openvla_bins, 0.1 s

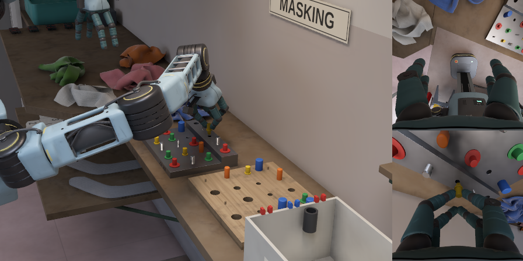R 45 -29 1546, 24 68 69, -84 -22 50, 6, tips 18 -9 131, 19 13 131, -19 5 130, -19 -6 130. L -279 -256 1584, 0 92 40, 67 30 -68, 112, tips 19 66 131, 19 -66 131, -19 -66 131, -19 66 131. Base. Camera 667, 0 -92 -40

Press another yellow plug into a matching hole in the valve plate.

128 130 128 128 129 128 0 128 131 126 128 124 123 128 124 123 128 132 123 128 128 128 128 128 128 255 128 128 128 128 128 128 128 128 128 128 128 128 128 128 128
